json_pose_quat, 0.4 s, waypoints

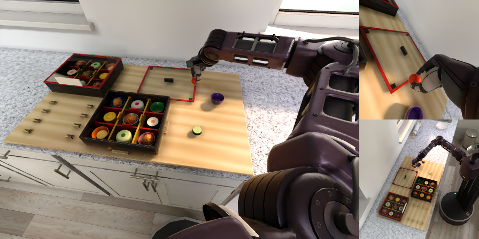R 526 -368 1026, 0 -1 -100, 97 -23 0, 12, tips 13 22 105, 13 55 105, 5 37 55, -9 35 49, -18 34 44. Base. Camera 115 -43 1420, 53 -32 -79, -52 -85 0
{"arm": {"position": [0.526, -0.368, 1.026], "rotation": [0.005, 0.783, 0.622, -0.003], "gripper": 0.012, "thumb": [0.013, 0.022, 0.105], "index": [0.013, 0.055, 0.105], "middle": [0.005, 0.037, 0.055], "ring": [-0.009, 0.035, 0.049], "little": [-0.018, 0.034, 0.044]}, "base": [0.000, 0.000, 0.000]}

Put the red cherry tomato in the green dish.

{"arm": {"position": [0.532, -0.207, 1.022], "rotation": [0.001, 0.738, 0.674, -0.002], "gripper": 0.000, "thumb": [0.014, 0.029, 0.103], "index": [0.014, 0.049, 0.103], "ring": [-0.009, 0.035, 0.048]}}
